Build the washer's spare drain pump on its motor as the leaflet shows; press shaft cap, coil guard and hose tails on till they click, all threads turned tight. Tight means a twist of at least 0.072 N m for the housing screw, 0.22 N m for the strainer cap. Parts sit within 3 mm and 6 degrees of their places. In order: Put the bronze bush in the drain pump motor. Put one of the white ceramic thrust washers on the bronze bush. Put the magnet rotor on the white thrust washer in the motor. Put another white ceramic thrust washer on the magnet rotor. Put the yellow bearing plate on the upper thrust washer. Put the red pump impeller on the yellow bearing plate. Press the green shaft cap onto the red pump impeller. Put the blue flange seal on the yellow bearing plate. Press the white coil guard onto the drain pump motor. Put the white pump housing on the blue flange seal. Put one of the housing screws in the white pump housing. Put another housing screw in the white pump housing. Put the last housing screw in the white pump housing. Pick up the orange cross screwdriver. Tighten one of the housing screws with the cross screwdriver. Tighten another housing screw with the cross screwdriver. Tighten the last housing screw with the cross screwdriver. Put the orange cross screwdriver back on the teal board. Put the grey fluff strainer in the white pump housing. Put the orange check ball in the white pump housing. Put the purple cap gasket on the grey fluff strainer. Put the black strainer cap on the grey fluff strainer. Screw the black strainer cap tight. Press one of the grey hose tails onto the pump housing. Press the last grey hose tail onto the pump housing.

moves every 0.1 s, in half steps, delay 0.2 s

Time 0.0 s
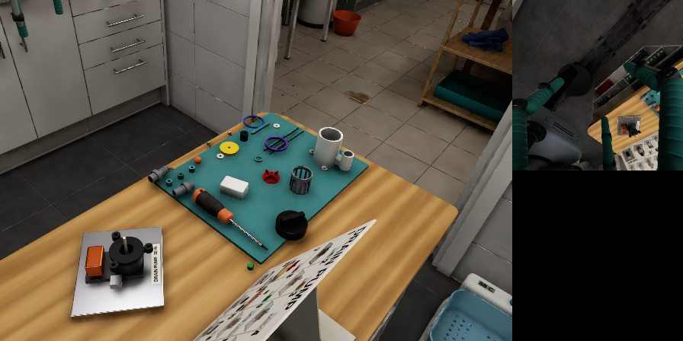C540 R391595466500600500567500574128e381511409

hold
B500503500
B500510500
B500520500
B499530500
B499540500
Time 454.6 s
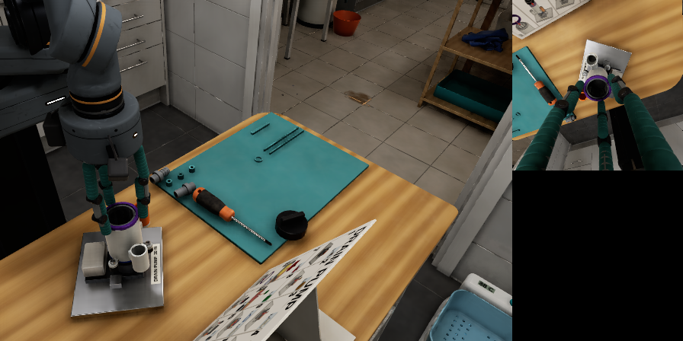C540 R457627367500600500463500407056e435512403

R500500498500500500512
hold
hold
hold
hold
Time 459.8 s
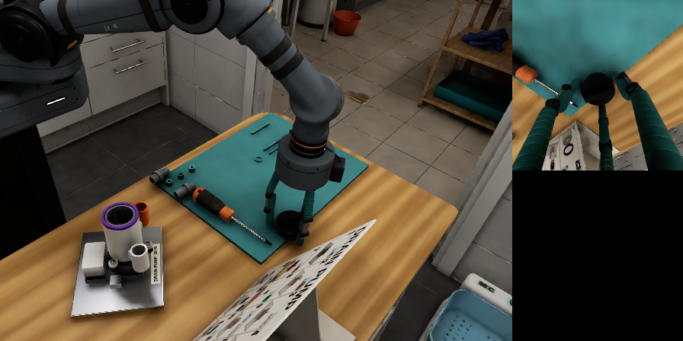C540 R533660395500600500567500575072e486553406

hold
hold
R500500500500500500492
hold
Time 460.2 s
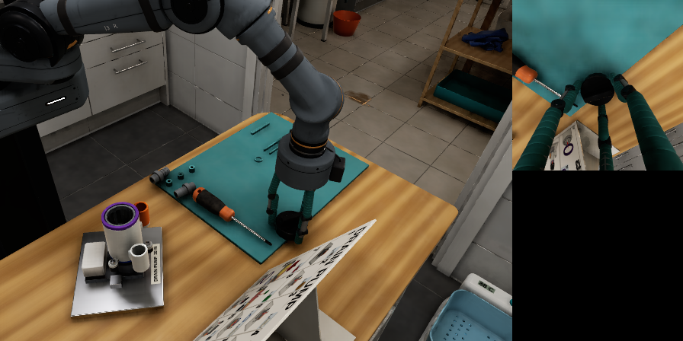C540 R533660395500600500567500575064e486553406

hold
hold
hold
hold
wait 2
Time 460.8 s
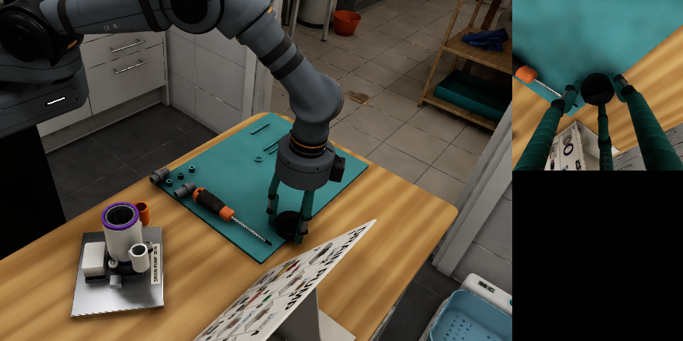C540 R533660395500600500567500575064e486553406

R500482500
R498462498500496500500
R484448494500480500500
R468442488500458500500
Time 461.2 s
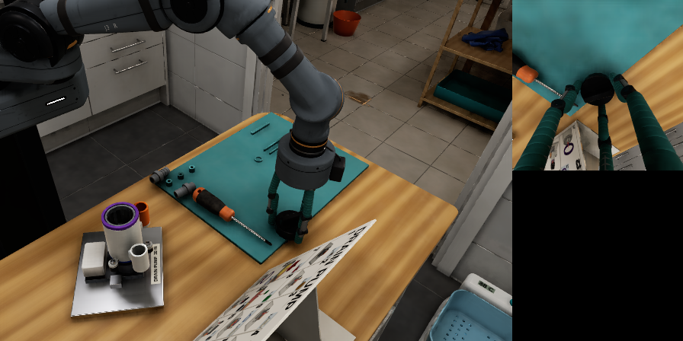C540 R533659395500600500567500575064e486552406

R442438478500438500500
R416438468500424502500
R402440461500418504500
R396444461500416504500
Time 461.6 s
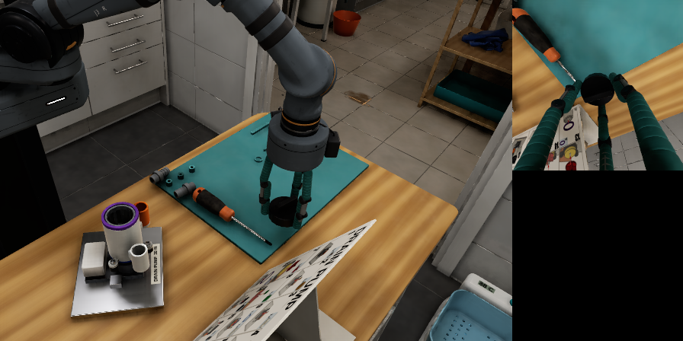C540 R526646392501600500541500591064e479539405

R396448461500416504500
R394450459500416504500
R392452459500414504500e416450484
R392454459500414504500
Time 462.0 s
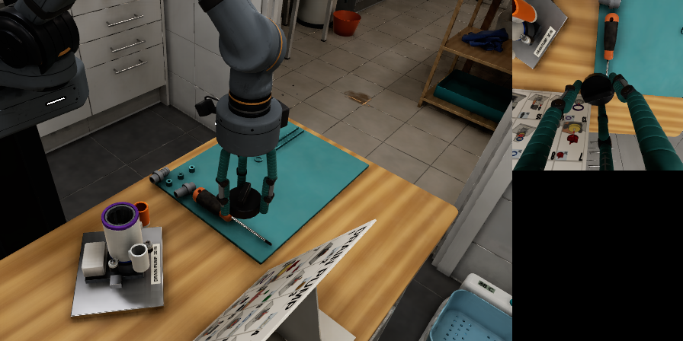C540 R504634384502600500479501598064e461521399

R394456461500416504500
R392458459500416504500
R398466459500422504500
R406474463500430504500
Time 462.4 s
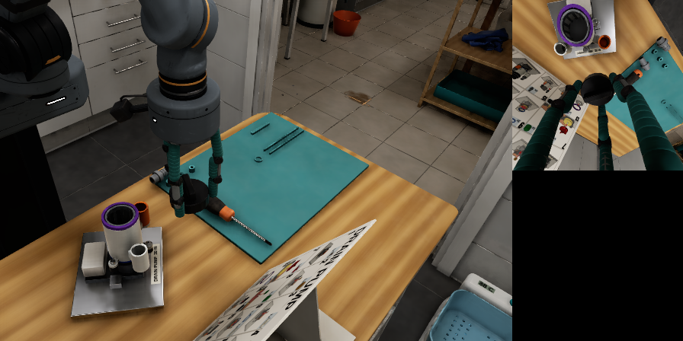C540 R481623376501600500424501565064e441511396

R426490472500442502500
R446504480500458502500
R470516488500474502500
R490520496500484502500
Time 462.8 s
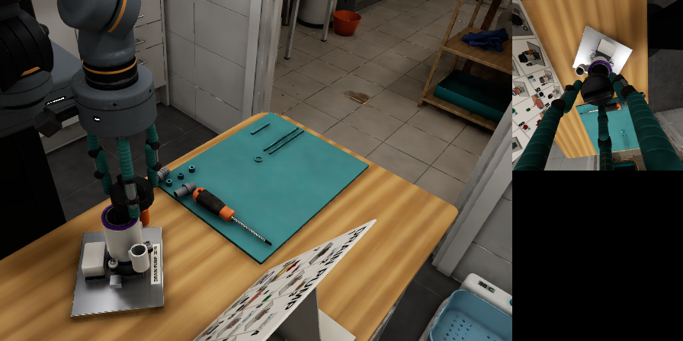C540 R461618368501600500402501518064e423507393

R498516500500492502500
R500506500
hold
hold
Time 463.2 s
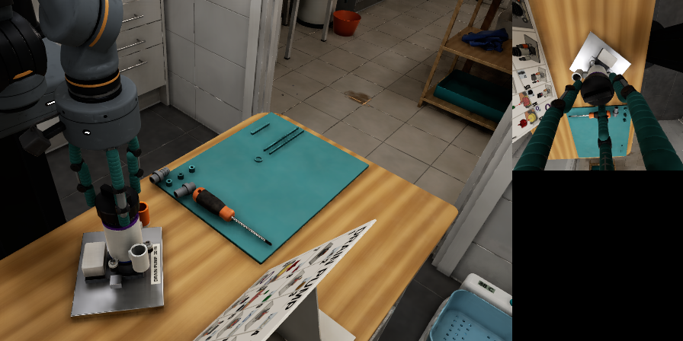C540 R457621367500600500400500503064e422507391

hold
hold
hold
R500504500
R500508498
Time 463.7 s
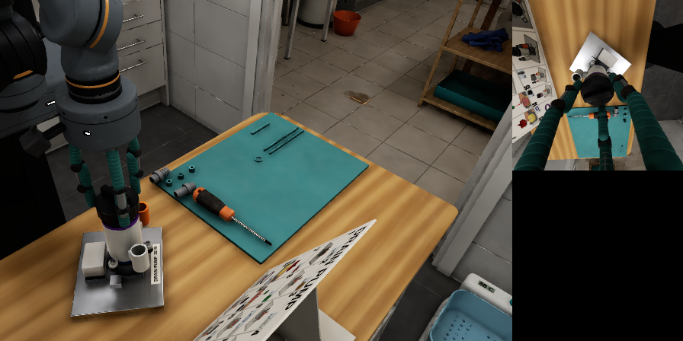C540 R457622367500600500400500503064e422507391

R500510498
R500510500
R500512500
R500512500
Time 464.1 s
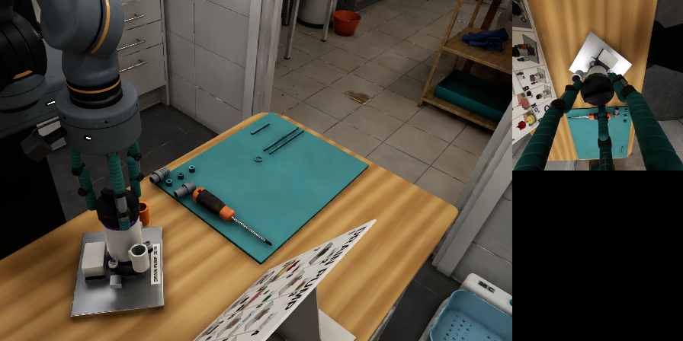C540 R457623366500600500400500503064e424507390

R500510500
R500510500
R500510500
R500512500
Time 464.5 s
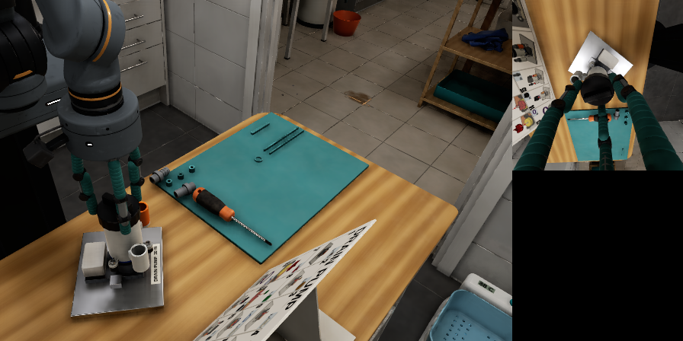C540 R457626366500600500400500503064e425507389

R500510498
R500500500500500500500
hold
hold
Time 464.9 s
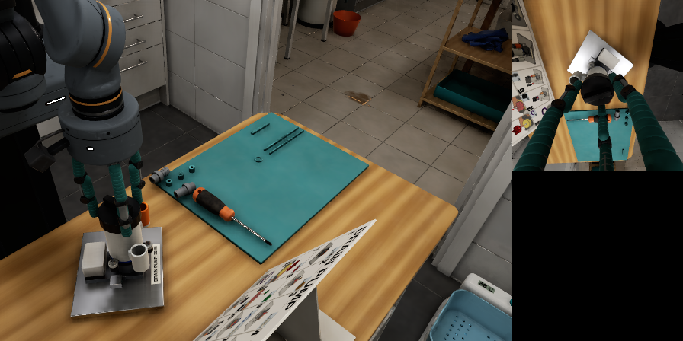C540 R457627367500600501400500503064e427508387

hold
hold
hold
R500500498498544500500
R500500498498590500500
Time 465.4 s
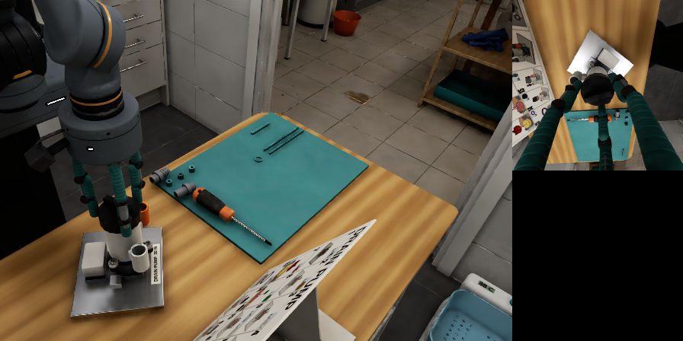C540 R457627367500600501400500504064e427508388

R500500498498606500500
R500500498498606502500
R500500498500606502500
R500500498500606502500
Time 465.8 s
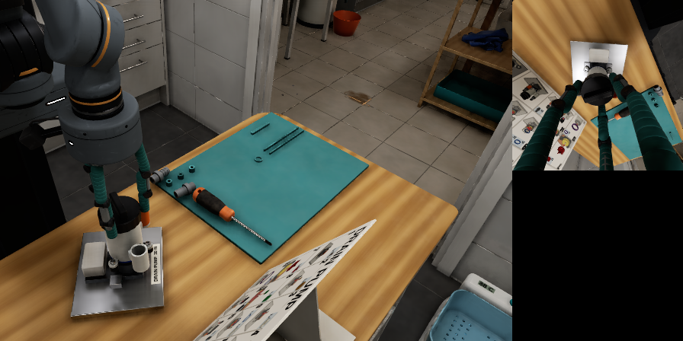C540 R457627367500600500422500563064e428508389

R500500498500606502500
R500500498500606502500
R500502498500608502500
R500502496500608500500
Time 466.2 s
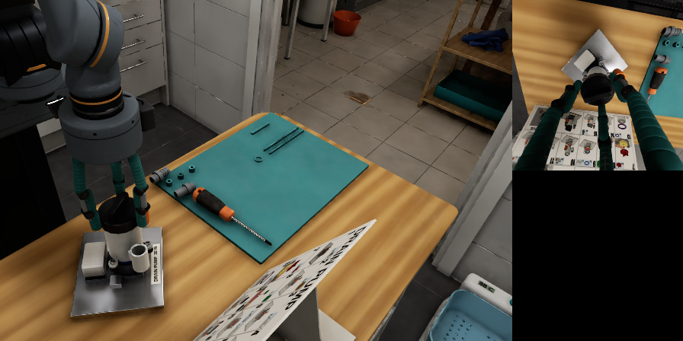C540 R457627367500600500493500600064e430508392

R500502496500606500500
R500502496500606500500
R500502498500608500500
R498502498502606500500
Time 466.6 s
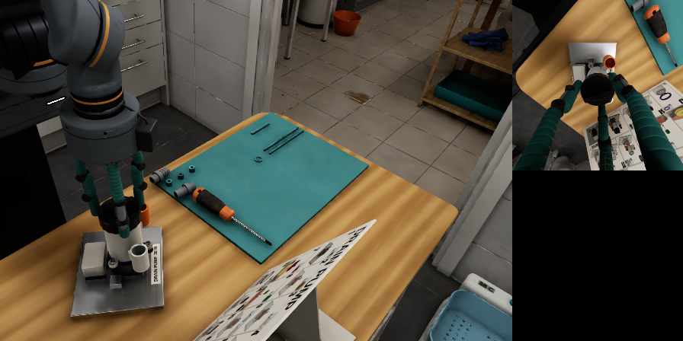C540 R457628367500600500568500573064e432508395

R498502498502606500500
R498502498500606500500
R498502498500606500500
R498502498500606498500
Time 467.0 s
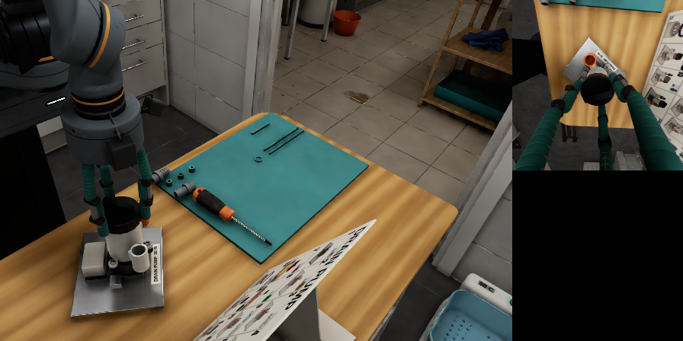C540 R457628367500600500600500499064e433509397

R498502498500606498500
R498502498500606498500
R498502498500608498500
R500502498500608498500
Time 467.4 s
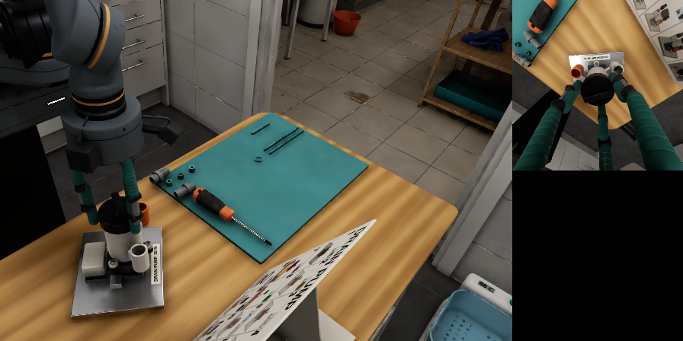C540 R457628367499600500568500427064e434510398

R500502498500606498500
R500502498500598498500
R500502498500560498500
R500500498498520498500
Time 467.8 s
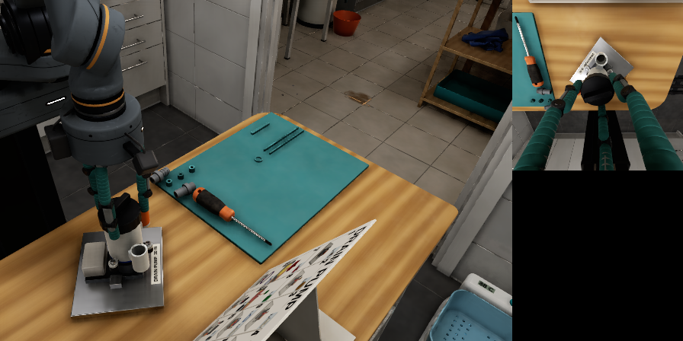C540 R457628367499600500493500400064e435511400

R500500498498504498500
hold
R500500498500500498510
R500500498500500498509
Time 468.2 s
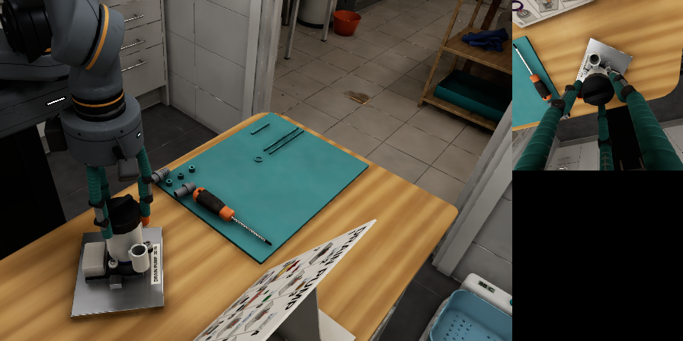C540 R457628367499600500475500403064e435511400

hold
hold
R500500502500490500500
R500502500500450500500
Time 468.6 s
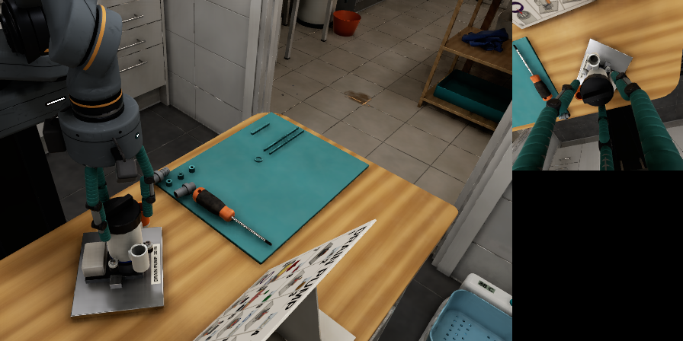C540 R457628366500600500474500403073e435511400

R500502500498408500500
R502500500498388500500
R500498502500384500500
R500500500502384500500
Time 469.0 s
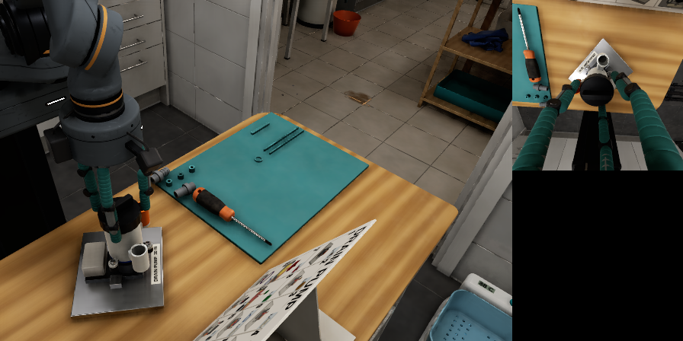C540 R457628366500600500522500402073e435511399

R500502500502386500500
R500500498500386500500
R500498500500386500500e498498498
R500500502500386500500
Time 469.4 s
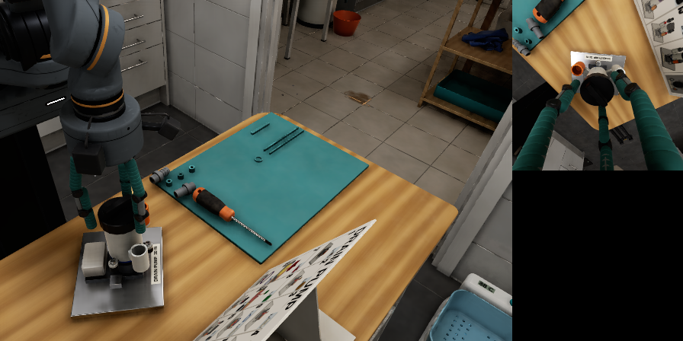C540 R457628366500600500590500456073e434510397

R500500500500386500500
R500500498502386500500
R500500500502384500500
R500500500500386500500
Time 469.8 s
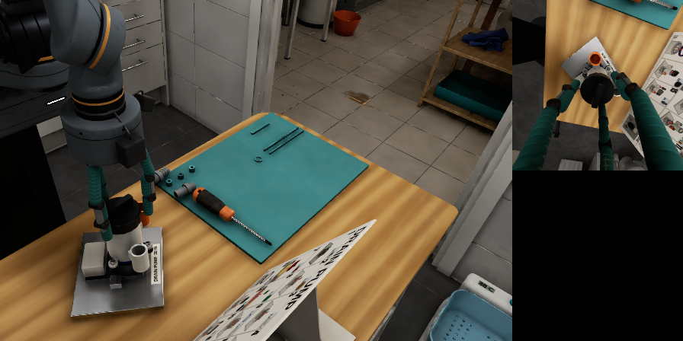C540 R457628366500600499591501541073e433509397

R500500500500386500500
R500502500502386500500
R500500500502386500500
R500500500500386500500
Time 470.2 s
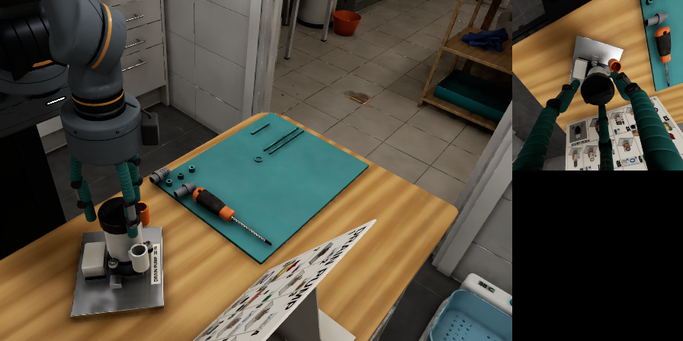C540 R457628366500600500526501597073e432509394

R498500502500386500500
R500500500500386500500
R500500498502386500500
R500500500502384500500
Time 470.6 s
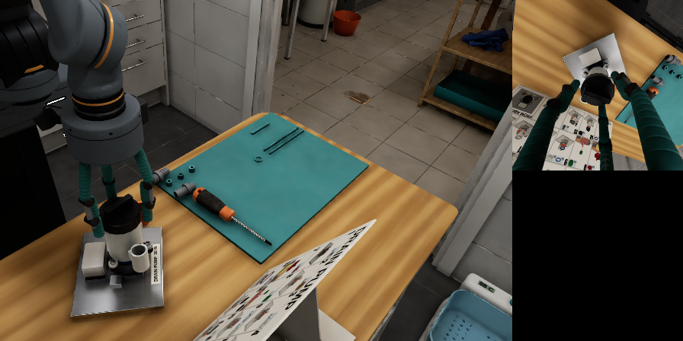C540 R457628367500600499442500582073e430508391

R502500500500394500484
R502500500500434500500
hold
hold
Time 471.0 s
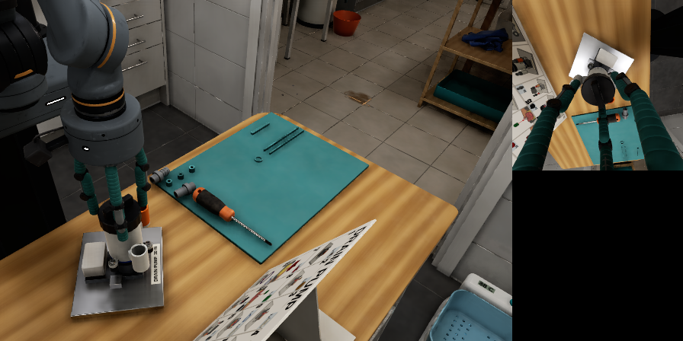C540 R457628366499600499401500514071e428508388

R502500498500500498500
hold
R502500498500510500492
R500500498500550500500e506500512
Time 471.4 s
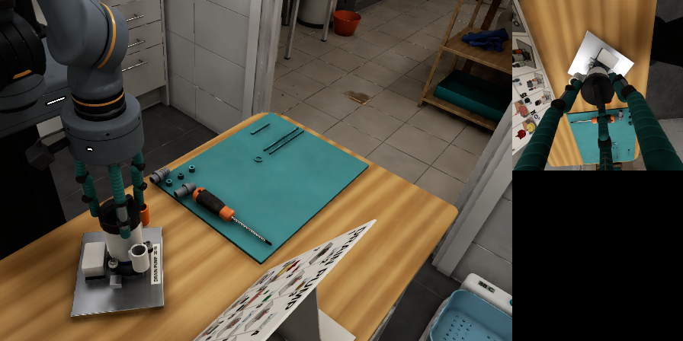C540 R457628367500600500400500510064e427508387

R500502498500592498500
R500502498500612500500
R500502498500614500500
R500502498500614498500
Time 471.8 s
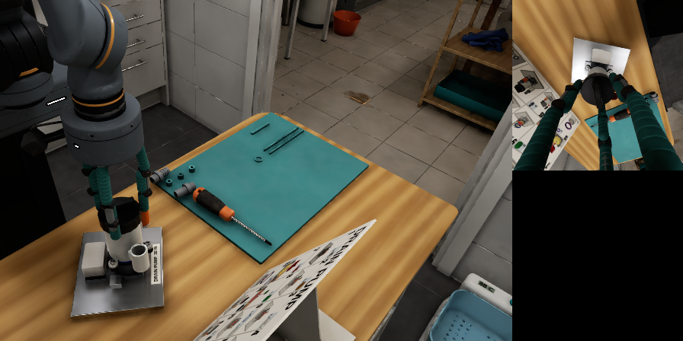C540 R457628367499600500416500554064e429508389

R500502498500612500500
R500502498500612500500
R500502498500614500500
R500502498500614500500
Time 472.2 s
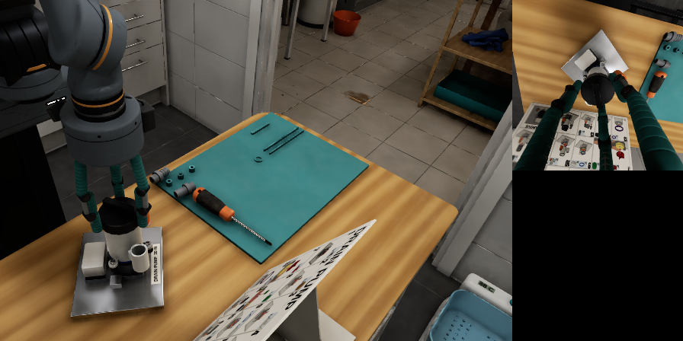C540 R457628367500600500488500599064e431508391

R500502498500614500500
R500502498500614500500
R500502498500614500500
R500502498500612500500
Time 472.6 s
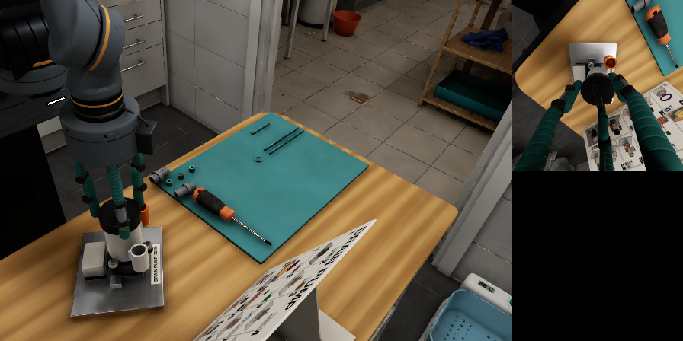C540 R457628367500600500569500573064e432509394

R500502498500612500500
R500502498500614500500
R500502498500614500500
R500502498500614500500
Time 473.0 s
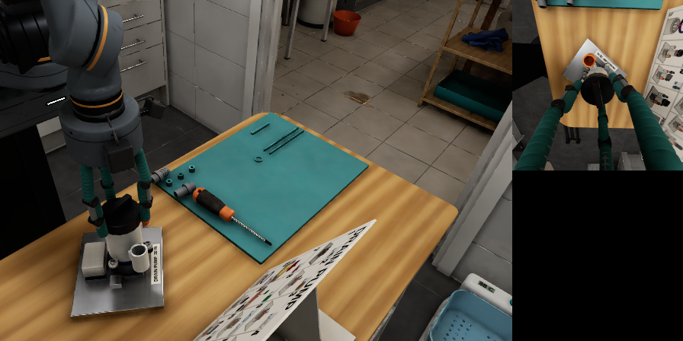C540 R457628367500600500600500495064e433509396

R500502498500614500500
R500502498500614500500
R500502498500612500500
R500502498500614500500
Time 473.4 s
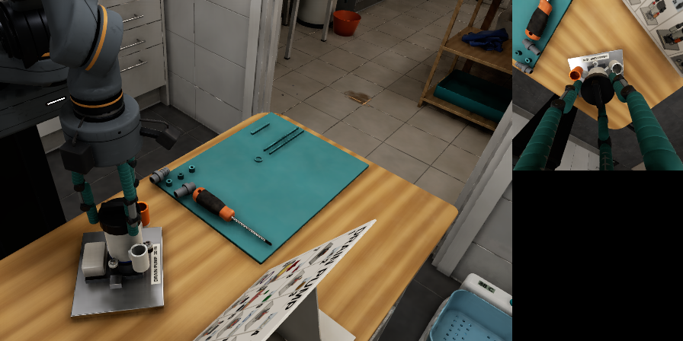C540 R457628367500600500560500420064e434510398

R500502498500614500500
R500502498500614500500
R500502498500604500500
R500502498500564500500
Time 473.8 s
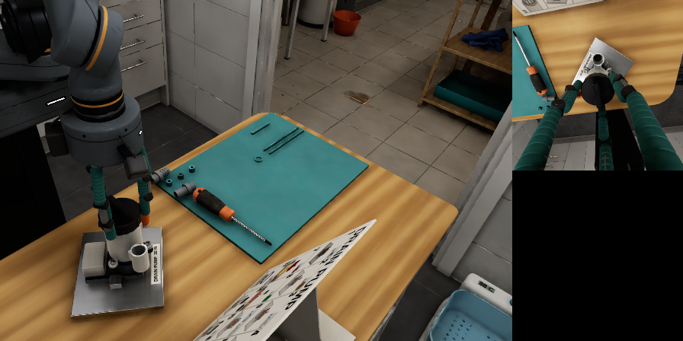C540 R457628367500600500477500403064e435511400

R500502498500522500500
hold
hold
R500500500500500500500
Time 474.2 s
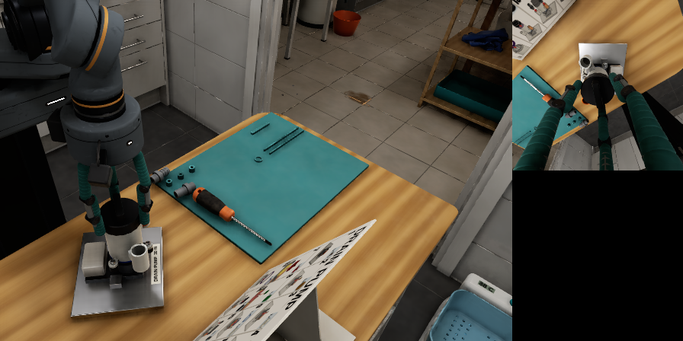C540 R457628367500600500441500419064e435512401

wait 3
R500500500500498500510
R500500500500500500509
R500500500500500500500
R500500500
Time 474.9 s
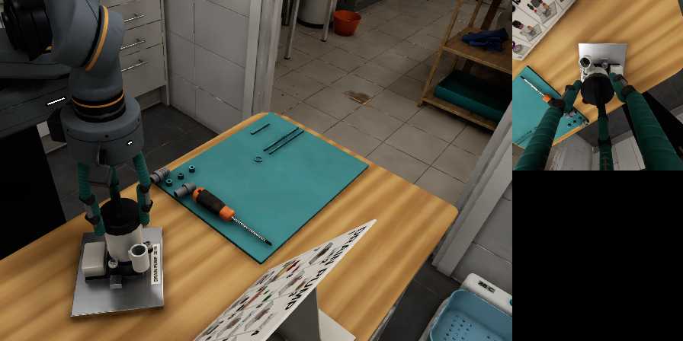C540 R457628367500600500441500419064e435512401

R500500500500496500500
R500500500500460500500
R500500498500414500500
R500500498500390500500
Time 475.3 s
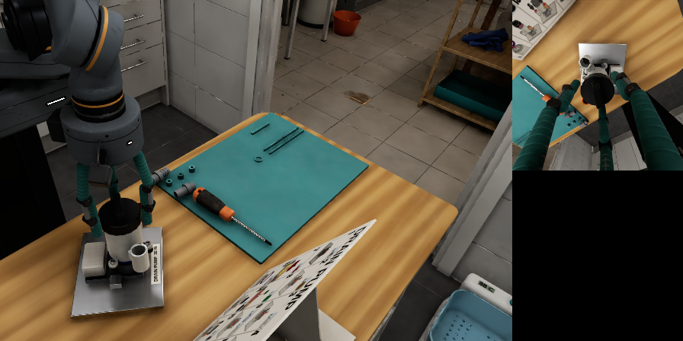C540 R457628367500600500441500419073e435512401

R500500500500386500500
R500500500500388500500
R500500500500386500500
R500500500500386500500
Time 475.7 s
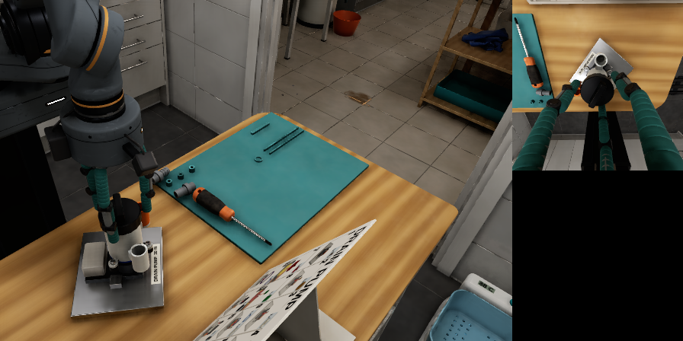C540 R457628366500600500513500401073e435511399

R500500500502388500500
R500500500502388500500
R500500500500386500500
R500500500500386500500
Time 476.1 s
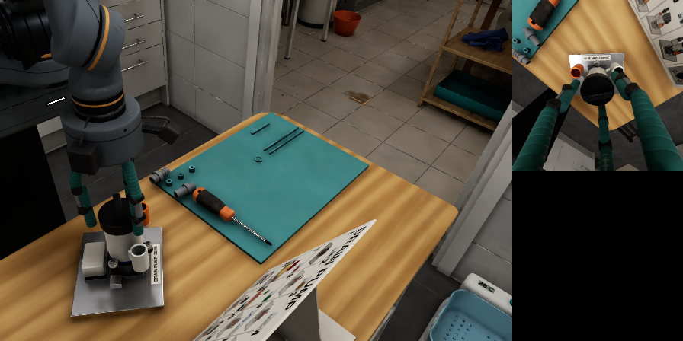C540 R457628366500600500584500446073e434510397

R500500500500388500500
R500500500502386500500
R500500500502386500500
R500500500500388500500
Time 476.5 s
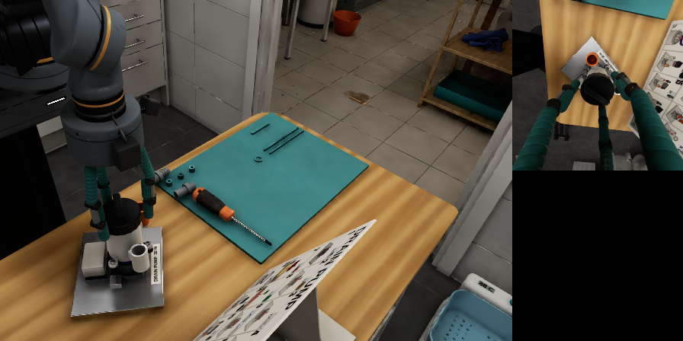C540 R457628366500600499596500530073e433509395

R500500500500388500500
R500500500500386500500
R500500500502388500500
R500500500502388500500
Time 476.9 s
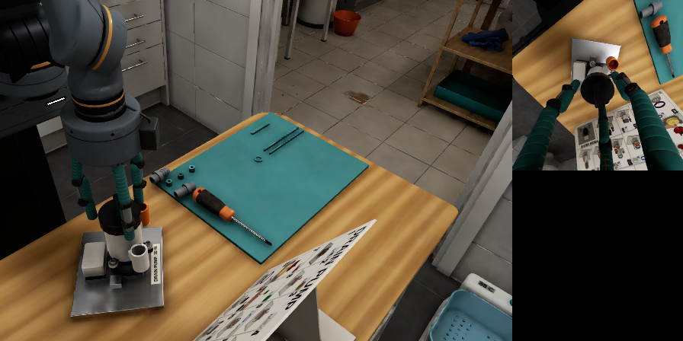C540 R457628366500600499538501592073e431509393

R500500500500388500500
R500500500500388500500
R500500502502386500500e494500490
R500500500502386500500
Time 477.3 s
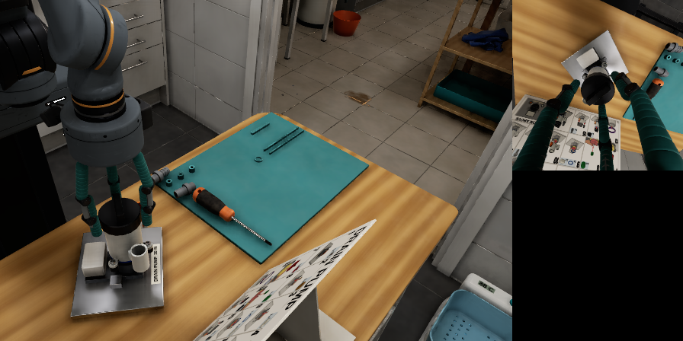C540 R457628366500600499455500589073e429508390

R502500500500390500484
R502500500500426500500
R500500500500472500500
hold
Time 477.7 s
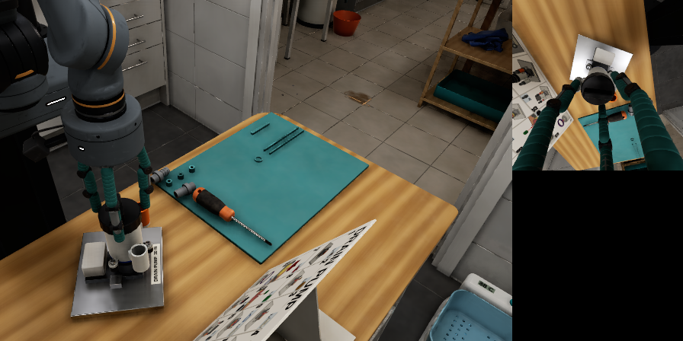C540 R458628367500600500403500523072e428508387

hold
R502502498500502498492
R502502498500504498500
R502502500500540498500
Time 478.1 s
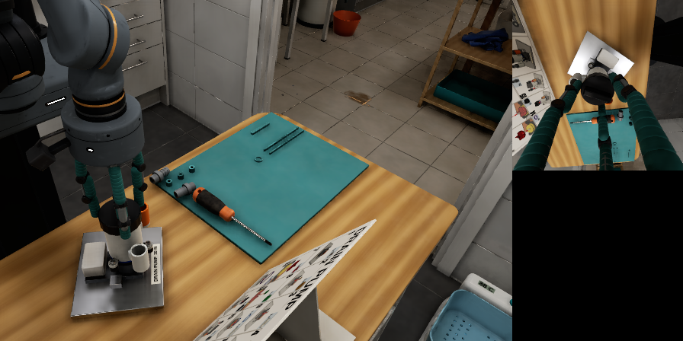C540 R457628367499600500401499510064e427508387

R500502500500586500500
R500502500500608500500
R500502500500614500500
R500502500500614500500
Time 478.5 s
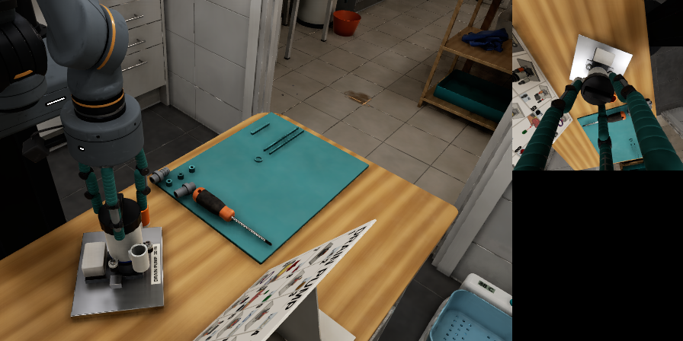C540 R457628367499600500409500541064e428508388

R500502500500614500500
R500502500500614500500
R500502500500612500500
R500502500500614500500
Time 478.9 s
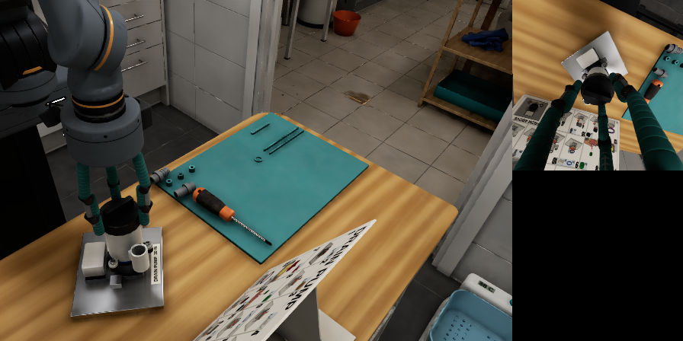C540 R457628367500600500473500596064e430508390

R500502500500614500500
R500502500500614500500
R500502498500612500500
R500502498500612500500
